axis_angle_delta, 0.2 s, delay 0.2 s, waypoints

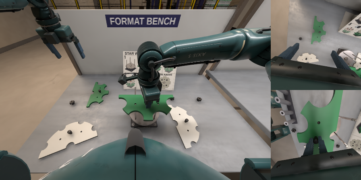R 344 -52 229, 2 -7 -100, 98 17 1, 17. L 546 319 349, 15 -1 -99, 0 -100 0, 110. Base. Head 0 45. Camera 111 0 542, 71 0 -71, 0 -100 0

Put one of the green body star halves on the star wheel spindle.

right position: 0.0 0.0 -0.8; rotation: -0.04 1.00 0.02 0.3; gripper: 0.0
left position: -0.1 0.0 0.0; rotation: -0.97 0.05 -0.24 0.9
base: 0.0 0.0 0.0
head: 0.0 -0.1
